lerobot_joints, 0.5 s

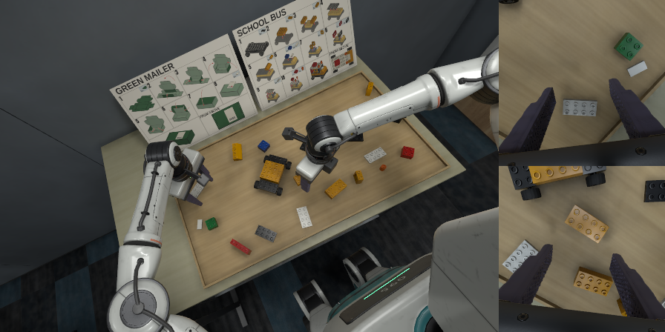R joints 116 21 -115 100 -68 72 51, 438 -72 84, 1 1 -100, 32 -95 0, 78. L joints 110 27 -121 63 116 -80 68, 590 240 93, 0 0 -100, -63 78 0, 73. Torso joints 282. Base. Camera 240 127 811, 43 -7 -90, -50 -85 -17
{"right_j1.pos": 115.9, "right_j2.pos": 21.4, "right_j3.pos": -115.1, "right_j4.pos": 100.3, "right_j5.pos": -68.4, "right_j6.pos": 71.6, "right_j7.pos": 51.3, "right_grip.pos": 61, "left_j1.pos": 110.0, "left_j2.pos": 27.2, "left_j3.pos": -120.6, "left_j4.pos": 62.8, "left_j5.pos": 115.8, "left_j6.pos": -80.3, "left_j7.pos": 67.6, "left_grip.pos": 57, "t1.pos": 281.7, "forward.pos": 0.0, "left.pos": 0.0, "turn_left.pos": 0.0}

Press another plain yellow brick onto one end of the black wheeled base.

{"right_j1.pos": 119.8, "right_j2.pos": 31.1, "right_j3.pos": -119.1, "right_j4.pos": 115.4, "right_j5.pos": -71.1, "right_j6.pos": 69.0, "right_j7.pos": 67.0, "right_grip.pos": 61, "left_j1.pos": 110.0, "left_j2.pos": 27.2, "left_j3.pos": -120.6, "left_j4.pos": 62.9, "left_j5.pos": 115.8, "left_j6.pos": -80.3, "left_j7.pos": 67.7, "left_grip.pos": 57, "t1.pos": 281.7, "forward.pos": 0.0, "left.pos": 0.1, "turn_left.pos": 0.0}
